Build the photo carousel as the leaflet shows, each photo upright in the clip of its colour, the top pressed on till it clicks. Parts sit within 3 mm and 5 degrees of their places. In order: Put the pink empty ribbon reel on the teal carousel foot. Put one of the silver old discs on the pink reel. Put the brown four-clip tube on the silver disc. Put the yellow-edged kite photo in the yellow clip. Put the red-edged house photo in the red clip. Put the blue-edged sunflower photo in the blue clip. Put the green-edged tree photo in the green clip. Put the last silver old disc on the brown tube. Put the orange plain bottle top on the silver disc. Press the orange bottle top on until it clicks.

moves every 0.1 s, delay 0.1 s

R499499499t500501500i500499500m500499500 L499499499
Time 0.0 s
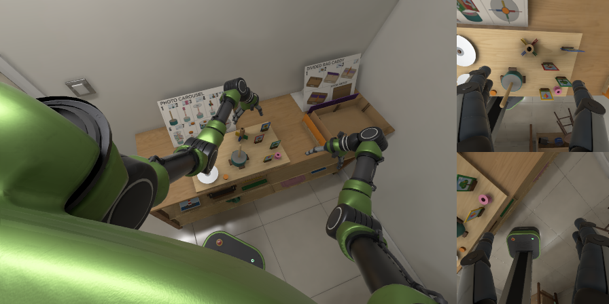C561 R614700350498600505592503460126t500425646i512574647m488574647e586640266 L528697410503600505596496527126t500575645i512426647m488426647e478638321

R503501495500502499500t500509500i500491500m500491500 L499499498
R509504489501505498500t500512500i500488500m500488500 L498499497499501500500
R519508478502509497500t500511499i500489499m500489499 L497499495499501501500
R529511468503514495500t500510499i500490499m500490499 L495499494498501501500
R537513459503518494500t500511500i500489500m500489500 L494499493497502502500
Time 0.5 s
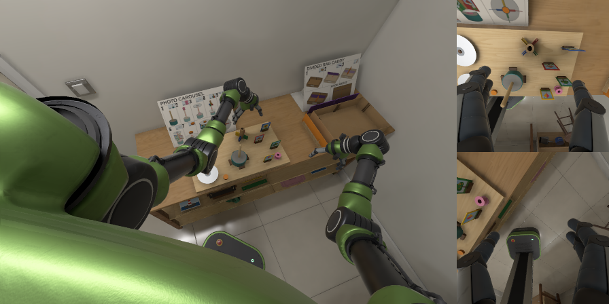C561 R615697348500600505590502457108t500437646i512562647m488562647e585638264 L526693410502600504596497527126t500575645i512426647m488426647e477635321

R542514453503521493500t500512500i500488500m500488500 L493499493496502502500
R544514450503522493500t500512500i500488500m500488500 L492499492495503502500
R544514448504523492500t500512500i500488500m500488500 L491499491494503502500
R544513448504523492500t500505500i500496500m500496500 L489499491493503502500
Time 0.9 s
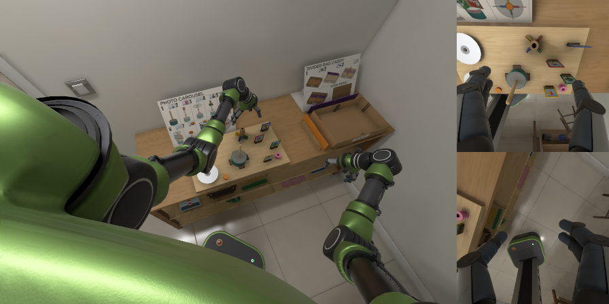C561 R630706333509599508578498437080t500451645i512548647m488548647e583648251 L526697407500600500597500524126t500575645i512426647m488426647e478638322

R543513447504523492500t500514499i500489500m500489500 L488498490492503503500
R542512447504523492500t500504500i500497500m500497500 L487498489492503503500
R541512446503523491500t500513498i500489499m500489499 L487498488492504503500
R541511446503523491500t500496500i500502500m500502500 L487498488492504503500
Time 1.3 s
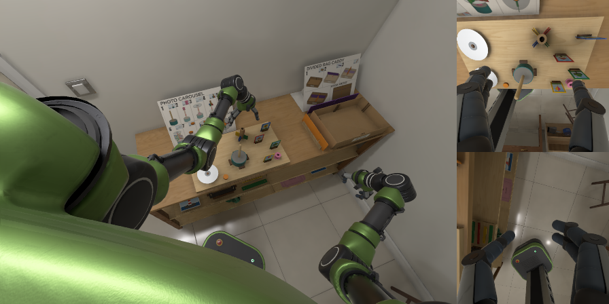C561 R645710316519598509558496419058t500463645i512538647m488538647e580653239 L522696404497600492598504521126t500575645i512426647m488426647e477637323

R540510445503523491500 L487498488492504503500
R539510445504523491500t500493501 L487498489492503503500
R539509445504523491500 L488499489492503503500
R538509445504523491500 L489499490493503503500
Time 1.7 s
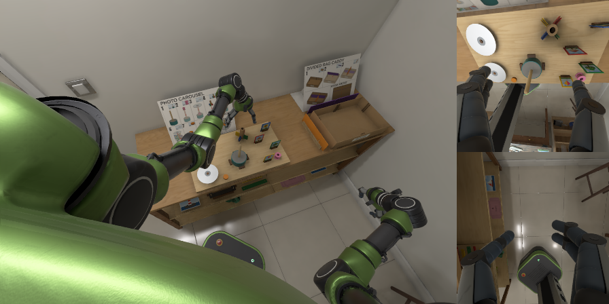C561 R659714299530595506535495406062t500460645i512539647m488539647e575655231 L518696400493598483598509516126t500575645i512426647m488426647e477636325

R538508445503523491500 L490499491494503502500
R536507447503523491500 L492499492495502502500
R534507449503522492500 L493499493496502501500
R528506456502518493500 L494498494497501501500
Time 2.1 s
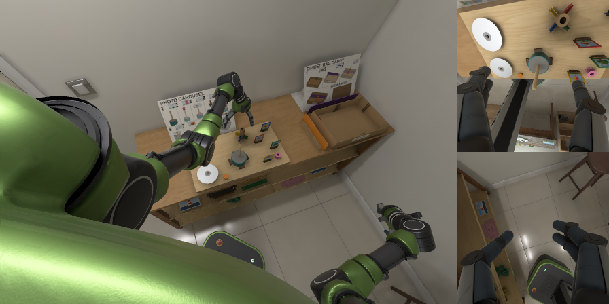C561 R672717281540591501509497400063t500459645i512540647m488540647e573656226 L515696398490597476598513512126t500575645i512426647m488426647e476635326

R522504466502514494500 L495498496497501501500
R513502478501509496500 L496499497
R506500488
hold
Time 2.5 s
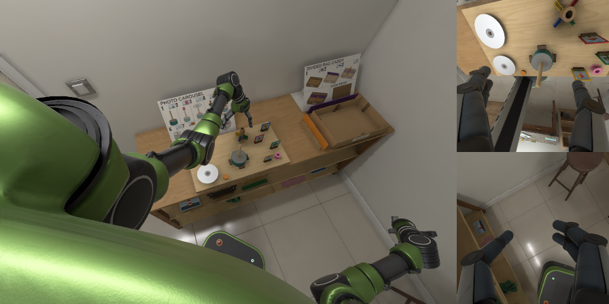C561 R680719268546589496491500400063t500459645i512540647m488540647e572657224 L513696396488596473598515510126t500575645i512426647m488426647e476635327

R500499498
hold
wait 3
R499499499 L499498498
hold
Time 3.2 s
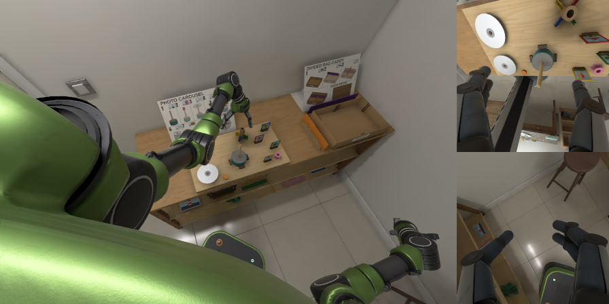C561 R681719267547588495489500401063t500459645i512540647m488540647e572657224 L513696396488595472598515510126t500575645i512426647m488426647e476635327

hold
hold
L499499499 B500500501
B499502507
B499504517
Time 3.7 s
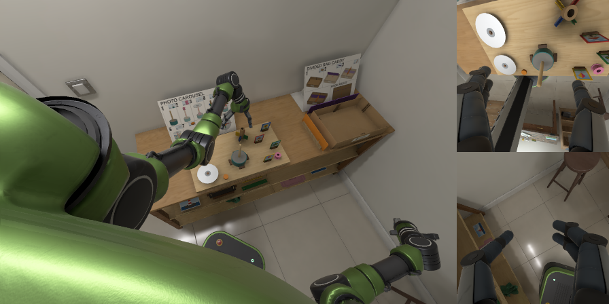C561 R681719267547588495489500401063t500459645i512540647m488540647e572657224 L513696396488595472598515510126t500575645i512426647m488426647e476635327

B498507529
R497497500 B497510540
B495513551
B494515560
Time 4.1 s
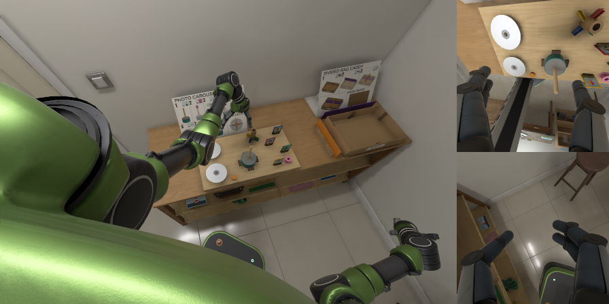C561 R676718272546588496491500400063t500459645i512540647m488540647e568656225 L505695397488595472598515512126t500575645i512426647m488426647e472634328

B494516567
B494517572
B493519577
B492520580
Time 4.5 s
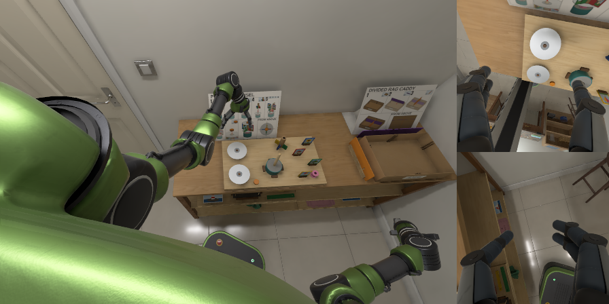C560 R675714277547588496493500400063t500459645i512540647m488540647e568652227 L502691399489595472598515514126t500575645i512426647m488426647e472630329

B492519580
B493518579
B493518576
B493518571
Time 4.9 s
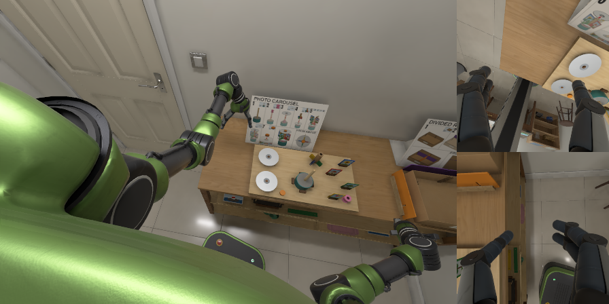C561 R672712271547588496492500400063t500459645i512540647m488540647e565651222 L500690394489595472598515513126t500575645i512426647m488426647e470629324

B494516564
B495514557
R500500499 B496511548
B497509537
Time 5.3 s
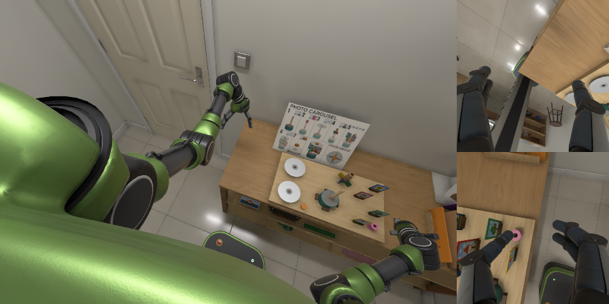C561 R675715271547588495491500400063t500459645i512540647m488540647e568653225 L505692397489595472598515512126t500575645i512426647m488426647e473631328

B498506525
B499503514
hold
hold
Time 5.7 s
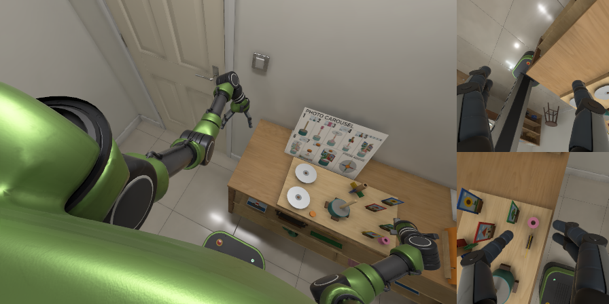C561 R684714273547588495490500400063t500459645i512540647m488540647e576653228 L515692400489595472598515511126t500575645i512426647m488426647e479631330

hold
hold
hold
hold
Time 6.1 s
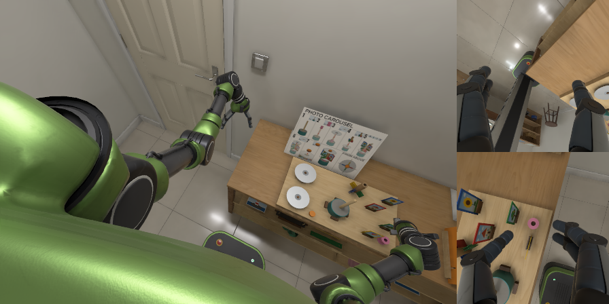C561 R683715272547588495490500401063t500459645i512540647m488540647e574653228 L514692400488595472598515511126t500575645i512426647m488426647e478631330

hold
L499501499
R500499499e501505500 L500504499e501503502
Re500509500 L500507499e501507502
